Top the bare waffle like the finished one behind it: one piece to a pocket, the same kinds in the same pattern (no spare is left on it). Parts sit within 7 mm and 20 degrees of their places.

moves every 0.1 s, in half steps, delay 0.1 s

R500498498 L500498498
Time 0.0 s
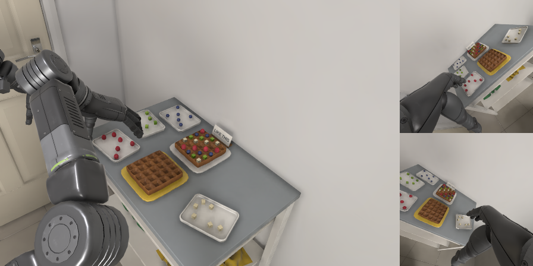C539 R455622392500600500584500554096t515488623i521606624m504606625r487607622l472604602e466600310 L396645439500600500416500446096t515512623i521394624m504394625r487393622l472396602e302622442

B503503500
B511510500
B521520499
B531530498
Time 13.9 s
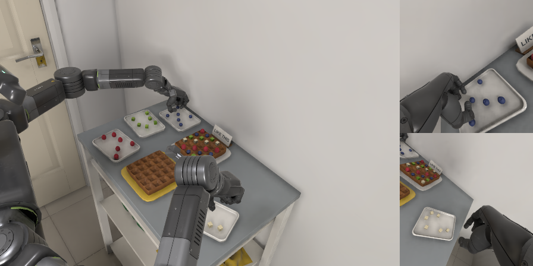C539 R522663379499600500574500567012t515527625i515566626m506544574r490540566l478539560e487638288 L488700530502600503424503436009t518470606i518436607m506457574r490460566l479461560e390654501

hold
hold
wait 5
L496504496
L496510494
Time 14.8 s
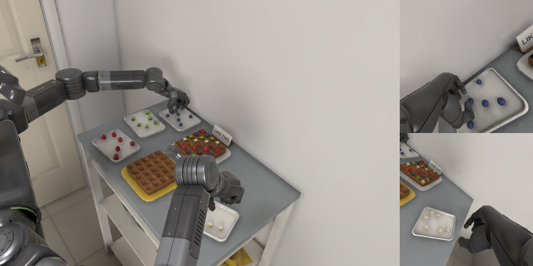C539 R522663379499600500574500567012t515527625i515566626m506544574r490540566l478539560e487638288 L489701531502600503424504436009t518470606i518436607m506457574r490460566l479461560e390654501

L496516494
L496516496
L496514498
L496508500e500498502
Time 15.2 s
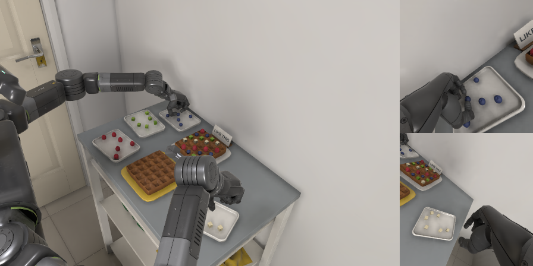C539 R522663379499600500574500567012t515527625i515566626m506544574r490540566l478539560e487638288 L488704530502600503424504436009t518470606i518436607m506457574r490460566l479461560e390656501

hold
hold
hold
hold
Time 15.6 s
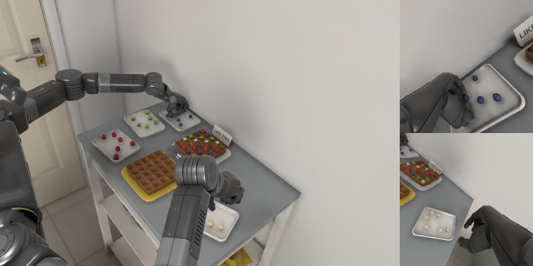C539 R522663379499600500574500567012t515527625i515566626m506544574r490540566l478539560e487638288 L488706530502600503424504436009t518470606i518436607m506457574r490460566l479461560e389656501

L498500498t500497500i500502500
Lt500495500i500504500
Li500504500
Lt500497500i501505500
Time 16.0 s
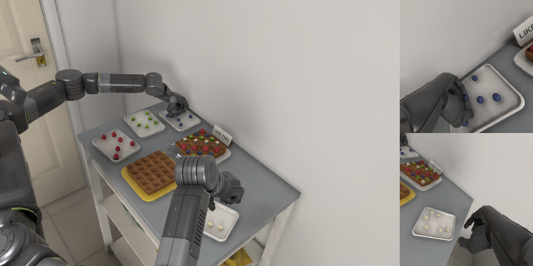C539 R522663379500600500574500567012t515527625i515566626m506544574r490540566l478539560e487638288 L488706530502600503424504436004t518467606i518439608m506457574r490460566l479461560e389656501

L498498500i501505500
Lt500501499i500501499m500500499r500500499
Lm500500497r500500497l500500498
Lt500498499i500502499
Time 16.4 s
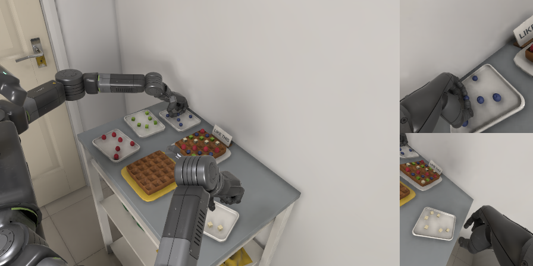C539 R522663379499600500574500567012t515527625i515566626m506544574r490540566l478539560e487638288 L488706530502600503424504436003t517467606i518441608m506457574r490460566l479461559e389656501

Lm500500497r500500497l501500497
Li500502500r500499498l501499498
Lm500500498
Lr500499499
L498492498
